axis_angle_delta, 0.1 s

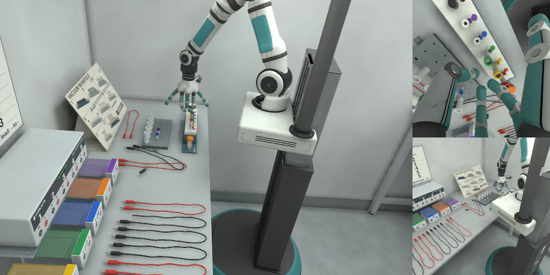R 433 -128 159, -2 1 -100, -24 97 2, 22, tips 0 -19 145, 100 -32 139, 11 15 146, -11 15 146, -100 -33 139. Base. Camera 143 1178 843, 12 -84 -53, -98 -19 9

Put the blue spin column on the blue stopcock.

position: 3.7 3.2 -0.5; rotation: 0.02 -0.04 1.00 3.9; gripper: 2.3; thumb: 0.0 -0.1 0.1; index: 1.1 -0.4 -0.9; middle: 0.0 0.1 0.0; ring: 0.0 0.0 0.0; little: -1.0 -0.3 -0.7
base: 0.0 0.0 0.0
